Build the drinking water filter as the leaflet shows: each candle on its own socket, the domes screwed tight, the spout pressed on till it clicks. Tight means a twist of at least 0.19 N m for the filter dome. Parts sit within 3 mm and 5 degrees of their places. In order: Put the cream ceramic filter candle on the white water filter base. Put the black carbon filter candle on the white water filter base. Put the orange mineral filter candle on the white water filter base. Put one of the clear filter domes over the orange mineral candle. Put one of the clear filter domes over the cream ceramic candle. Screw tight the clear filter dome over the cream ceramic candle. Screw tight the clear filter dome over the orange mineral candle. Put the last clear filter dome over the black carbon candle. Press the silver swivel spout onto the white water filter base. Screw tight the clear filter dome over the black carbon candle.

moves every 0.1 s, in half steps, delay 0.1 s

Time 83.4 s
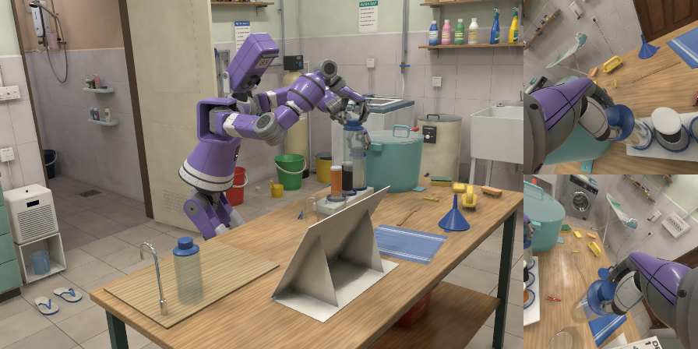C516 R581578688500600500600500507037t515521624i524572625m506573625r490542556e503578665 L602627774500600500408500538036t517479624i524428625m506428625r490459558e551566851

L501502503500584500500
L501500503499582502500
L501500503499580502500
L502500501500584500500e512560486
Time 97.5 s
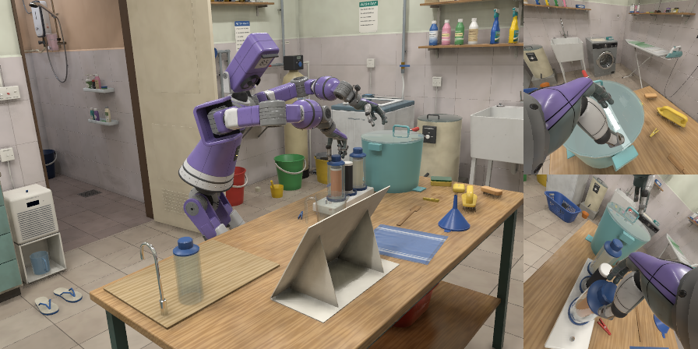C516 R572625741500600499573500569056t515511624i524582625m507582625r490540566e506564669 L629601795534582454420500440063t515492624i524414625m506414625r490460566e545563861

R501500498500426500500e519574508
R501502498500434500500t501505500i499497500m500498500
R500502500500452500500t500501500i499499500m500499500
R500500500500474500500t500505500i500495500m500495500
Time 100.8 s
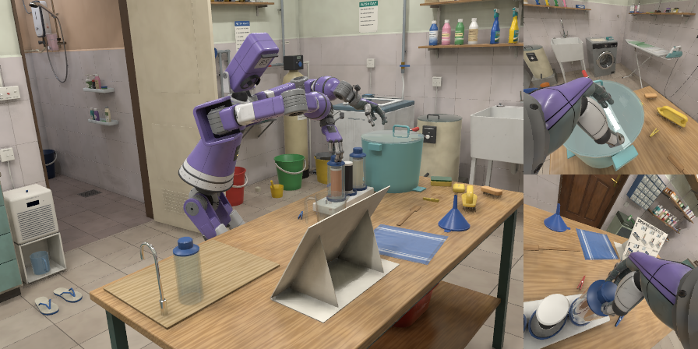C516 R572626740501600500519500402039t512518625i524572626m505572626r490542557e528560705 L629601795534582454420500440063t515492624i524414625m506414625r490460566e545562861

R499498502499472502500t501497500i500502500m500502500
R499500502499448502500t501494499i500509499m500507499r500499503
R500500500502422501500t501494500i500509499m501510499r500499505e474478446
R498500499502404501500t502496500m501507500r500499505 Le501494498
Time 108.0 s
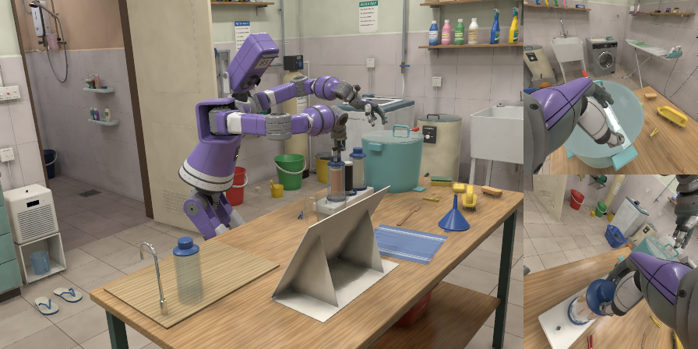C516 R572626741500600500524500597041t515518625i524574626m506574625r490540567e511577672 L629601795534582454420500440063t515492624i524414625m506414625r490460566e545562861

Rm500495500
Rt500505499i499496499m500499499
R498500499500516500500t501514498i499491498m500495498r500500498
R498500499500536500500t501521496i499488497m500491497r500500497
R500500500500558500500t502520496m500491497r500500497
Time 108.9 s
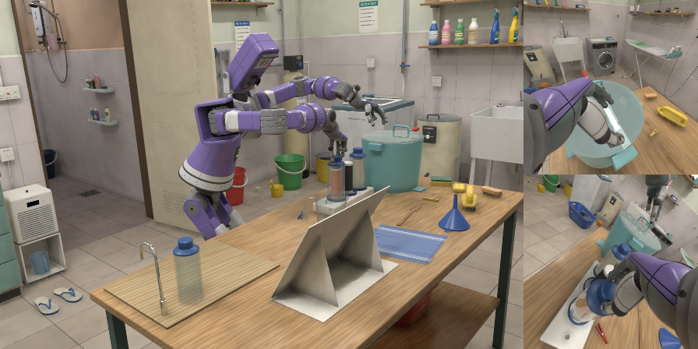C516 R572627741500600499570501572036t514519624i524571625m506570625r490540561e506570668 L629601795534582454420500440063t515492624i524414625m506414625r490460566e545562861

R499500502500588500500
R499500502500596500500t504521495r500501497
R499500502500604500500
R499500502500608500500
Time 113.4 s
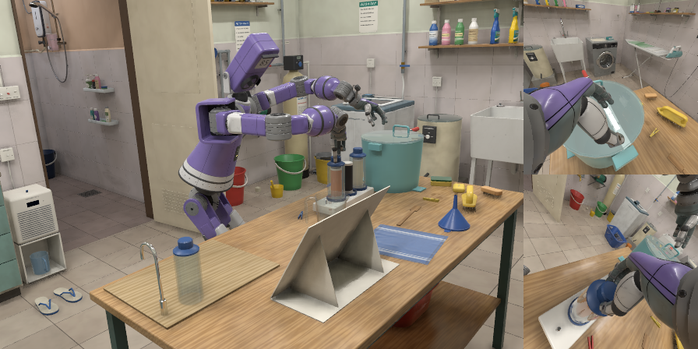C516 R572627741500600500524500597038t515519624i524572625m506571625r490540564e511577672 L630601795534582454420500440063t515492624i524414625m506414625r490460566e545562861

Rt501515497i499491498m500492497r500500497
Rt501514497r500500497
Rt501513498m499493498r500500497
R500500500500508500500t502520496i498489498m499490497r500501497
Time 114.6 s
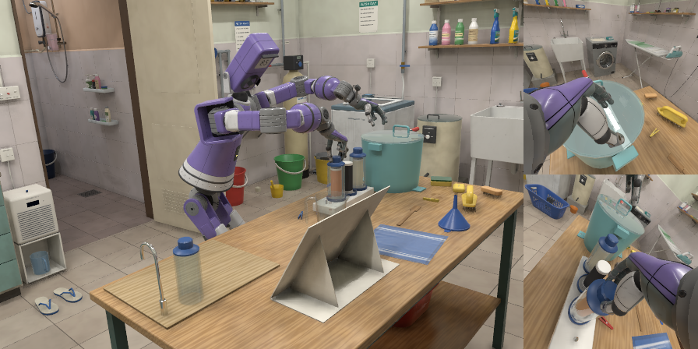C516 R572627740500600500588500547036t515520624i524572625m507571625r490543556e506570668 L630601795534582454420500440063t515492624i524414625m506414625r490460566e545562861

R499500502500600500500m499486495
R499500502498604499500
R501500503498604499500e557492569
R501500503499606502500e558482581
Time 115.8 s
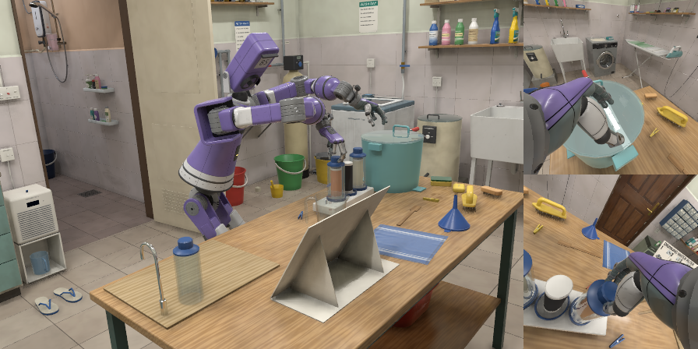C516 R572627740500600500557500418036t509520624i525570625m507572625r490543556e525566694 L630601795534582454420500440063t515492624i524414625m506414625r490460566e545562861

R500500500500518500500t515529491e507498517
R500500500500526500500e509490523
R500498500500520500500
Rt515529491i496485496
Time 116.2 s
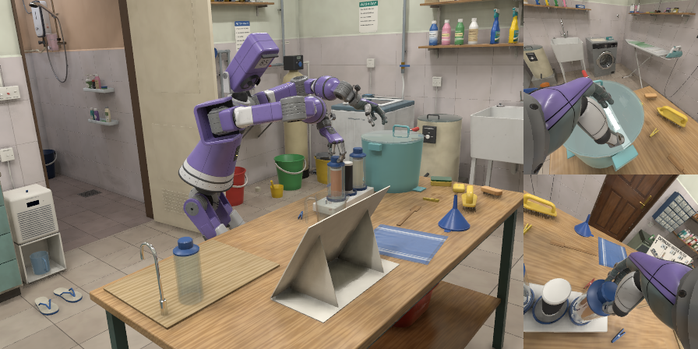C516 R572627740500600500548500412036t511520624i525570625m507572625r490543556e526565697 L629601795534582454420500440063t515492624i524414625m506414625r490460566e545562861

R500500500
hold
R500500500500506500500t515529491m498485495
R500500500500518500500e505488518
R500500500500526500500e506480526
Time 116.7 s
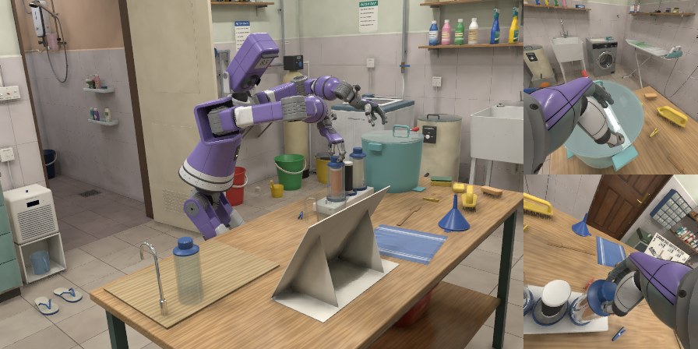C516 R572627740500600500545500411036t514520624i524570625m506571625r490543556e526565697 L630601795534582454420500440063t515492624i524414625m506414625r490460566e545562861

R500500500499520502500
hold
hold
R498498499500498500500t511521495i497489497m500489497
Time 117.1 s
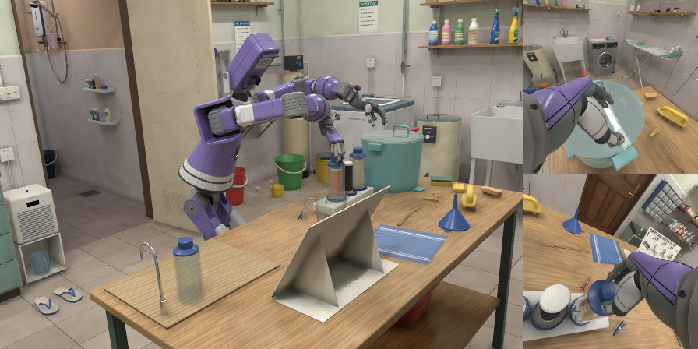C516 R572627741500600500536500407036t513520624i524570625m505572625r490543556e527563701 L630601795534582454420500440063t515492624i524414625m506414625r490460566e545562861

R498496499500494500500t503506499i499497499m500497499
R498496499500490500500t500499500i500501500m500501500
R498494499500490500500
R498488499500494500500t499500500m500501500
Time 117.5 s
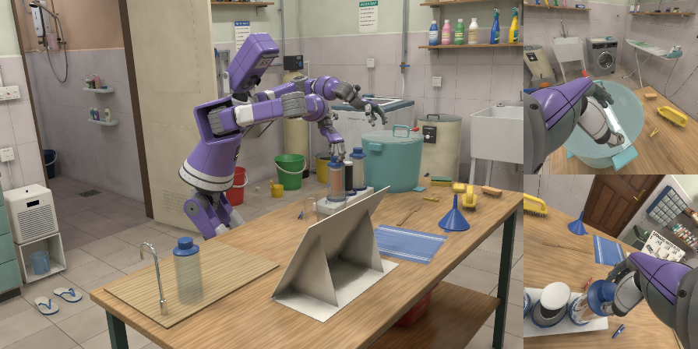C516 R572627740500600500543500410039t514518624i525572625m505573625r490543556e526562700 L630601795534582454420500440063t515492624i524414625m506414625r490460566e545562861

R500480500t499500500i500501500m500501500 L498500499
R500466500t500496500i500505500m500505500r500500501 L491502489502510501500
R501452496501500498500t501497500i499505500m500504500r500499503e491470496 L481504475506522502500
R506444477503502495500t501493500i499509500m501509500r500499505e481458482 L466508455511540505500
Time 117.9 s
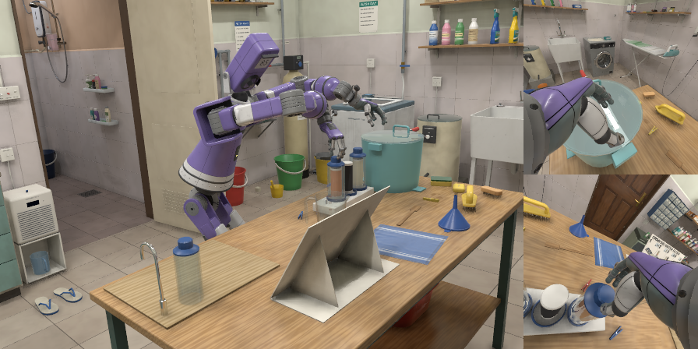C516 R572621740500600500544500410045t513516624i525575625m505576625r490543556e526560699 L628601794532583453417500444063t515492624i524414625m506414625r490460566e545562861

R512444455504502491500t501499500i499503500m501503500r500499505e468450466 L452510435515556506500e502498501
R520456426509502484500t501495500i500506500m501507500r500499505e456462440 L442514419520570506500e504496491
R528468403510504478500t501499500i500502500m500502500r500499505e446484419 L435514411521576505500e513492482
R535480383513504475500t500496500i500505500m500504500r500499504e442506409 L431516403523580501500e512494472
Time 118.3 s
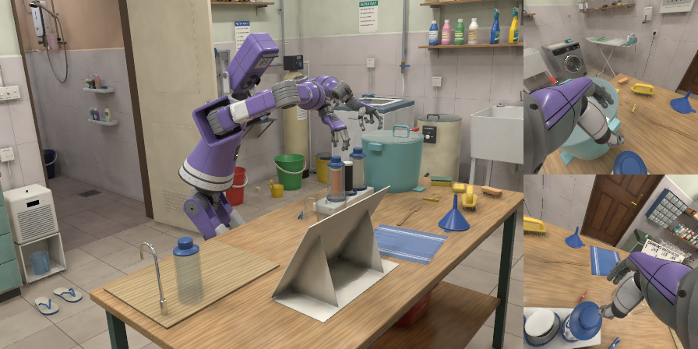C516 R576611729509599504543500410056t515511624i524582625m506583625r490541563e519551691 L617604779508589456401501484064t515493624i524414625m506414625r490460566e545561860

R538486375511504474500t500498500i500502500m500501500e436516410 L429516402523582499500e523494463
R535486376512504472500t500497500i500503500m500502500e433520417 L429514405522582496500e525496454
R532490376512504472500e431528423 L428518407520582492500t500499500i500501500e526502448
R531486373512504472500e430530432 L427514406518580488500e526506441
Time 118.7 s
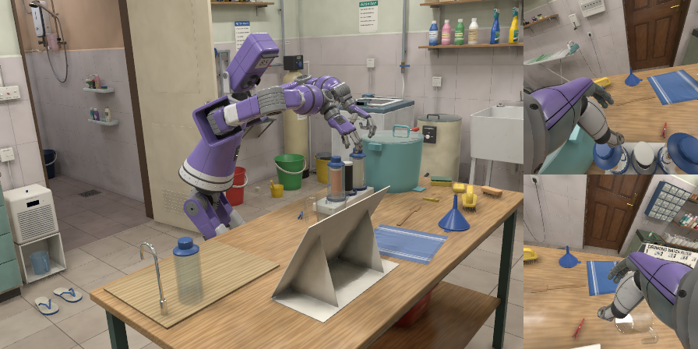C516 R584607703528595513540500408062t515508624i524585625m506585625r490540566e506554672 L601608760488596473409501542064t515493624i524414625m506414625r490460566e550560852

R528490371512506472500m500501500e432532441 L423518403519582486500e527510433
R527490380510506471500e440530454 L422516402516582484500e525510425
R526490396508504474500 L422516405513582482500m500501500e522512423
R521494424505502482500 L428518414508576481500e517512426
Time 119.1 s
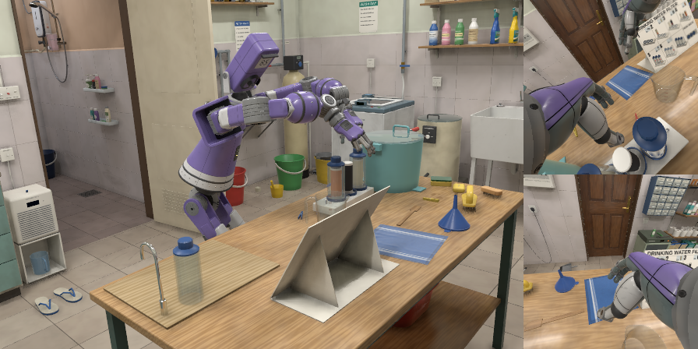C516 R591604678547586519537500407063t515508624i524586625m506586625r490540566e492560660 L584611740489599493449500586062t515492624i524415625m506414625r490460566e555561838

R514496451504502488500 L437514425505566482500e513518431
R507496476503502492500 L454510444504550488500e508514447
L469508464501532491500
L487502484501514496500
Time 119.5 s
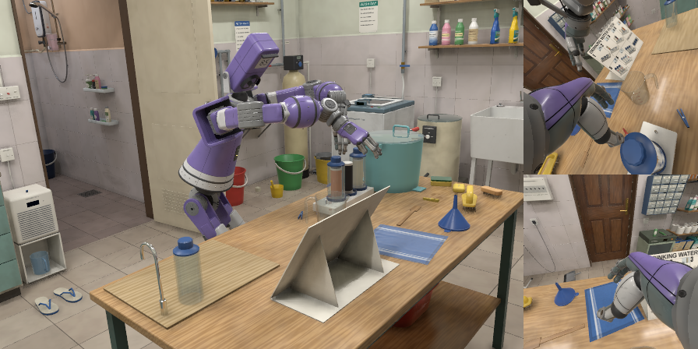C516 R593603669553582521536500407063t515508624i524586625m506586625r490540566e487563657 L574614727498600500487500599062t515492624i524415625m506415625r490460566e558564824

hold
hold
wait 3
R501500503
hold
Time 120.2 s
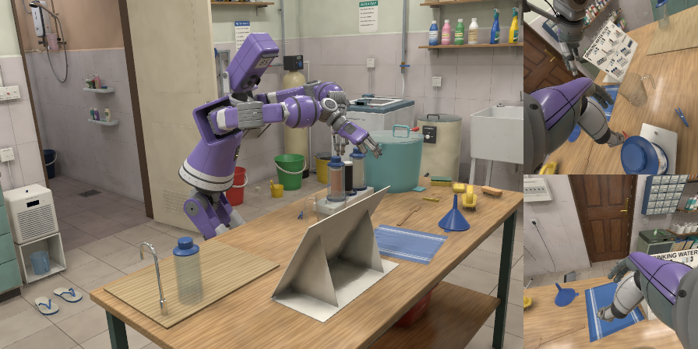C516 R593603669554582521536500407063t515508624i524586625m506586625r490540566e487563657 L572614725500600500494500600062t515492624i524415625m506415625r490460566e558564822

hold
hold
B500499499
B500497498
B500495495
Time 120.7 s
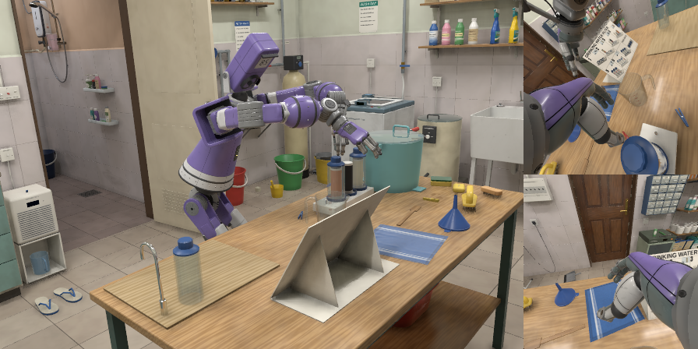C516 R593603669554582520536500407063t515508624i524586625m506586625r490540566e487563657 L572614725500600500494500600062t515492624i524415625m506415625r490460566e558564821

L498500499 B500492493
B500489490
B500486488
B500483486
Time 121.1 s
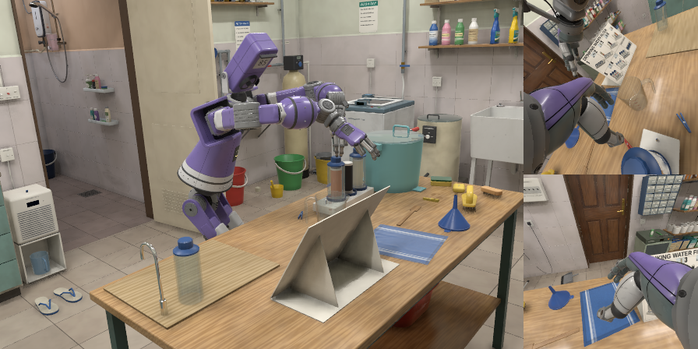C516 R590603663554582519534500406063t515508624i524586625m506586625r490540566e484563653 L570614720500600500496500600062t515492624i524415625m506415625r490460566e558564817

B500480484
B500478481
B500476479
B500474478
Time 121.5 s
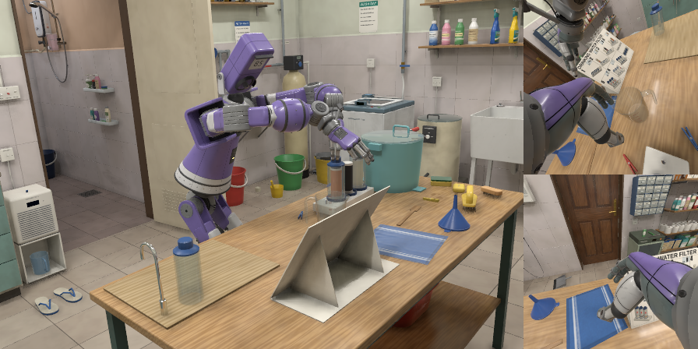C516 R581603647555582516529500404063t515508624i524586625m506586625r490540566e476563644 L564614704500600500501500600062t515492624i524415625m506415625r490460566e557564804

B500471476
B500469473
B500468472
B500467471
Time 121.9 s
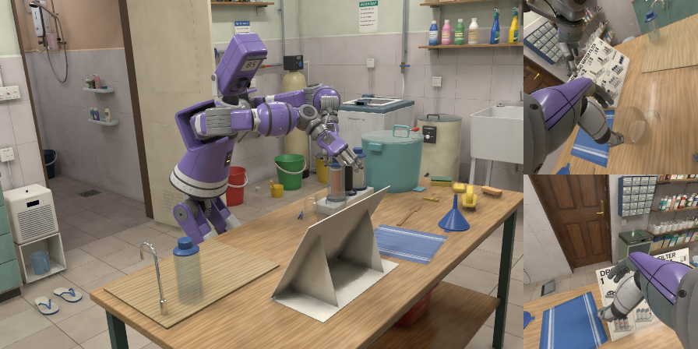C516 R567603625556582512522500402063t515508624i524586625m506586625r490540566e463563631 L555614684500600500509500600062t515492624i524415625m506415625r490460566e556564785

B500464469
B500463469
B500461467
B500460466
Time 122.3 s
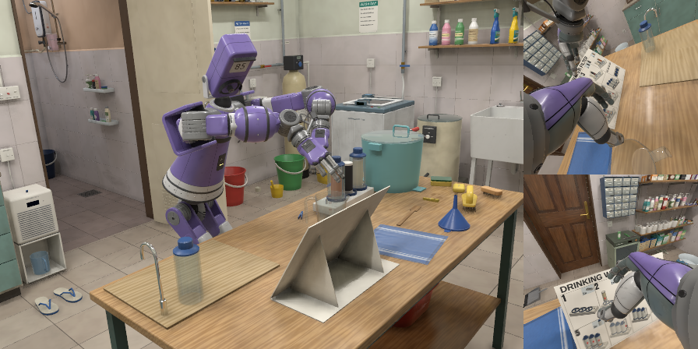C516 R549603601557582507513500401063t515508624i524586625m506586625r490540566e445563617 L541614661500600500518500598062t515492624i524415625m506415625r490460566e552564761

B500461466
B500460465
B499460465
B499459465
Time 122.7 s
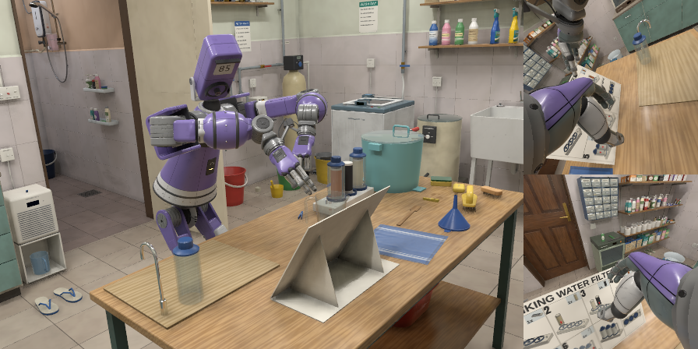C516 R525603576558582501502500400063t515508624i524586625m506586625r490540566e424563602 L524614636500600500528500596062t515492624i524415625m506415625r490460566e545564735

B500459465
B500460466
B500460466
B500461467
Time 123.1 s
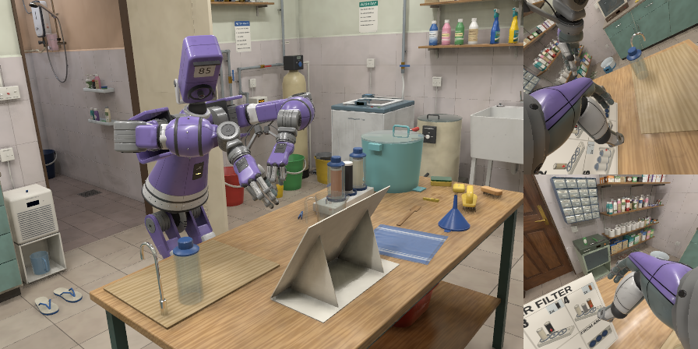C516 R499603553557582495492500400063t515508624i524586625m506586625r490540566e401563590 L504614613500600500538500593062t515492624i524415625m506415625r490460566e534564709

B500462467
B499463467
B499464469
B500465470
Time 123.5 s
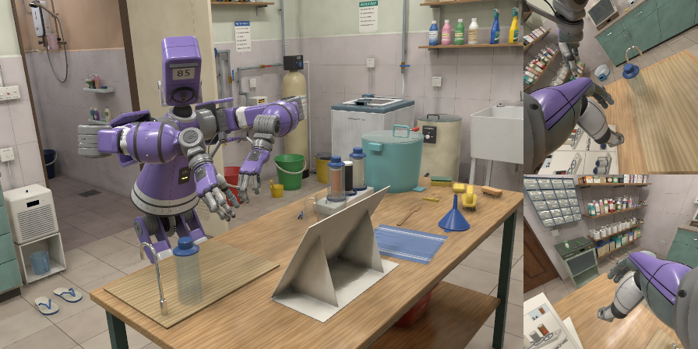C516 R472603534557582490482500402063t515508624i524586625m506586625r490540566e378563580 L483614594500600500546500589062t515492624i524415625m506415625r490460566e523564686

B500467472
B500469473
B500471475
B500473477
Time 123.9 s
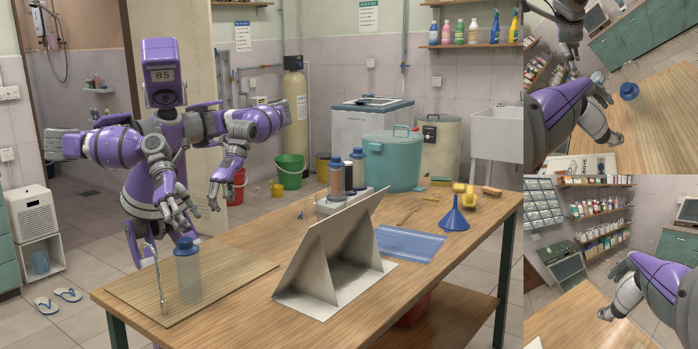C516 R448603521556582485474500403063t515508624i524586625m506586625r490540566e357563574 L463614579500600500553500584062t515492624i524415625m506415625r490460566e510564667

B500475479
B501477480
B501480482
B500483485
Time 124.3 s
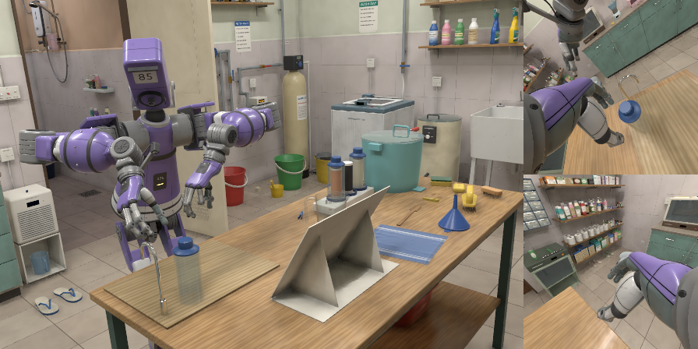C516 R429603511555582482468500405063t515508624i524586625m506586625r490540566e341563570 L448614568500600500559500581062t515492624i524415625m506415625r490460566e500564653

B500486488
B500488490
L500500500 B500491492
B500494495
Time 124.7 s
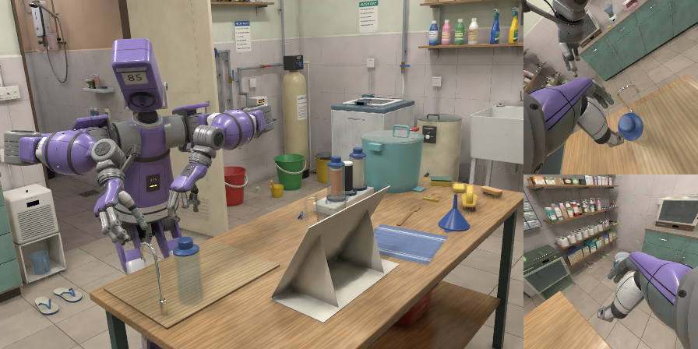C516 R418603507554582480465500406063t515508624i524586625m506586625r490540566e332563569 L439614563500600500561500579062t515492624i524415625m506415625r490460566e494564645

B500496497
hold
hold
hold
hold
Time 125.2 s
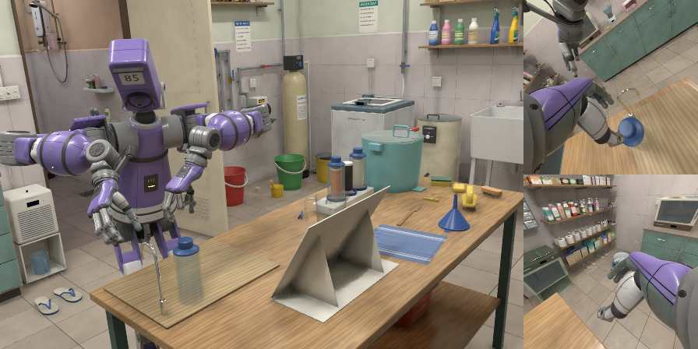C516 R416603506554582479464500407063t515508624i524586625m506586625r490540566e329563568 L437614562500600500562500578062t515492624i524415625m506415625r490460566e492564643

hold
hold
L501508498
L503516499
L504526498
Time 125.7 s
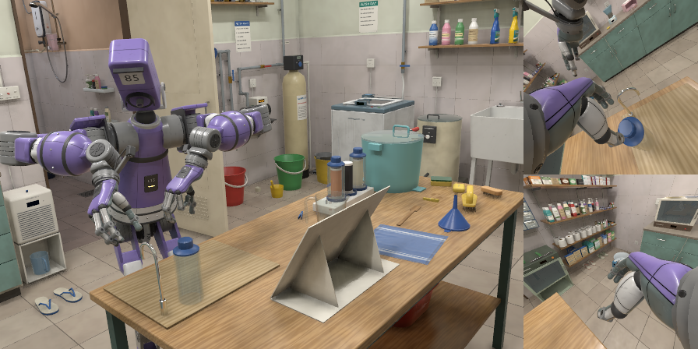C516 R416603506554582479464500407063t515508624i524586625m506586625r490540566e329563568 L437615562500600500562500578062t515492624i524415625m506415625r490460566e492565643

L505530496
L504528498
L502520497
L501510498500498500500
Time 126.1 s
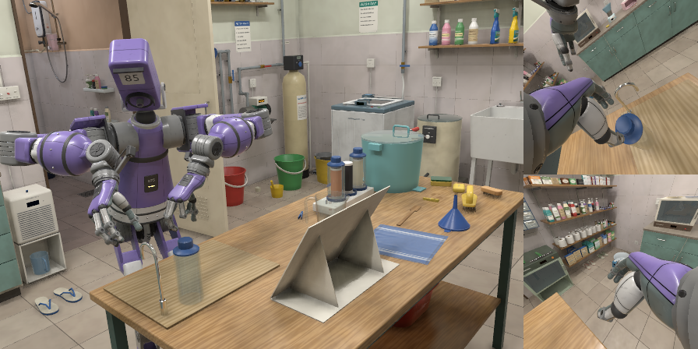C516 R416603506554582479464500407063t515508624i524586625m506586625r490540566e329563568 L438621561500600500562500578062t515492624i524415625m506415625r490460566e492568643

hold
hold
hold
L500510500
L500522500t500499500
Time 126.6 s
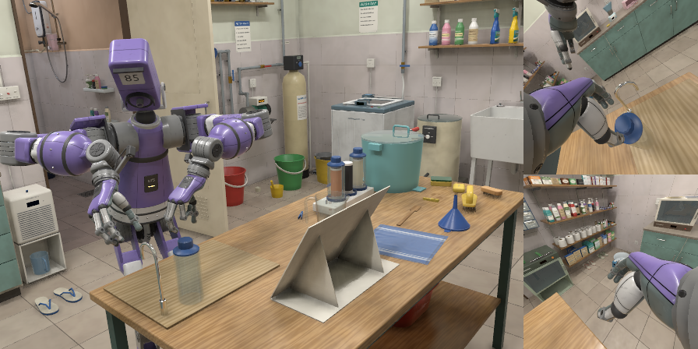C516 R416603506554582479464500407063t515508624i524586625m506586625r490540566e329563568 L438621561500600500561500579062t515492624i524415625m506415625r490460566e492569643

L500536500t500495500i500503500m500502500r500500499
L500542500t500497500r500499500e499516497
L500546500t500496500m500502500e499516497
L500540500t500491500i500505500m500505500r500500498
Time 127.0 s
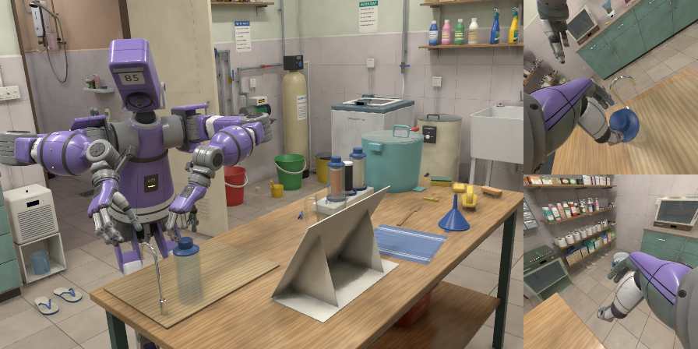C516 R416603506554582479464500407063t515508624i524586625m506586625r490540566e329563568 L438629561500600500561500579057t515489624i524417625m506416625r490460566e492572642

L500530500t500501500i500501500m500501500r500501500
L500516500t500499500i500502500m500502500
L500508500t500497500i500505500m500505500r500500501
L500504500t500496500i500505500m500505500
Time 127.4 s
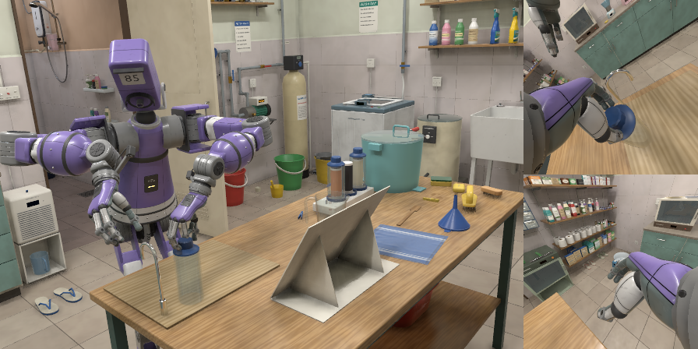C516 R416603506554582479464500407063t515508624i524586625m506586625r490540566e329563568 L438635561500600500561500579051t515486624i524420625m506419625r490460566e492575642

Lt500496500i500505500m500505500
Lt500496500i500505500m500505500
Li500505500
Lt499500500i500500499m500505500
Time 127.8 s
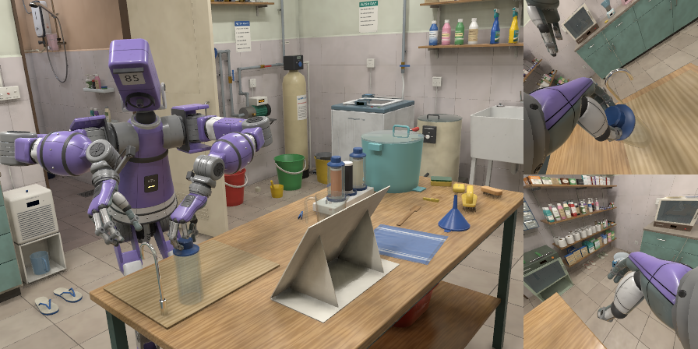C516 R416603506554582479464500407063t515508624i524586625m506586625r490540566e329563568 L438635561500600500561500579041t515481624i524425625m506425625r490460566e492575642

Lt500498500i500502500m500501500
Lt501490498i499505499m500503499r500500498
Lt501486497i499507499m500504498r500500497
Lt501487498r500500497
Li500507499m500506499r500500497
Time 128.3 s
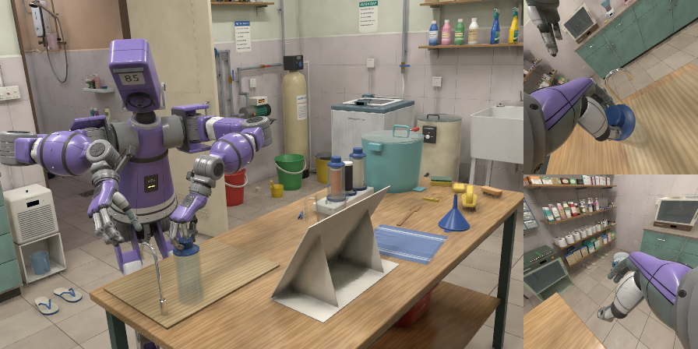C516 R416603506554582479464500407063t515508624i524586625m506586625r490540566e329563568 L438635561500600500561500579038t515480624i524427625m506427625r490460564e492575642

L500496500r500500497
L503488502500498500500r500500497
L515474506500492500500i499507499r500500497
L531462512500482500500
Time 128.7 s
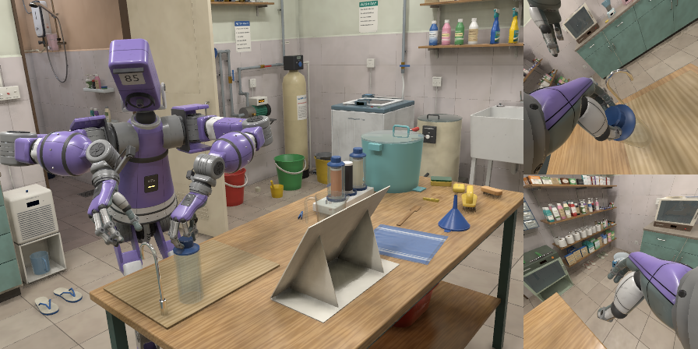C516 R416603506554582479464500407063t515508624i524586625m506586625r490540566e329563568 L439634561500600500560500580038t515480624i524427625m506428625r490460560e492575642

L554448520500468500500t501487497r500499497
R499502502500498500500t500501500 L574438530500456500500t501485497i499508499m500506498e534446560
R499516504501490503500i500499500m500499500 L591432536500446500500t501483496i499509498m500507497e534444570
R502534508501478506500t500503500i500497500m500497500 L598430538500440500500t501483496i499510498m499508497r500499499e531448575
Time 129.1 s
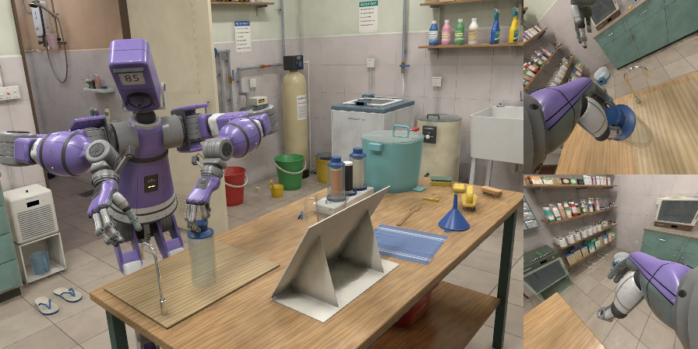C516 R416603506554582480465500406063t515508624i524586625m506586625r490540566e329563568 L449624565500600500542500591037t515480624i524427626m506428625r490459557e498567651

R501562516502458508500t500504500i500499500m500498500 L600432535500440500500r500498499e522454566
R501588520502440511500t500509500i500496500m500496500r500500498 L600432530500440500500
R500606524500428514500t500504500i500496500m500496500r500500501 L600432528501442498500
R502616528499422516500t500503500i500497500m500497500r499500500 L600432528501442498500
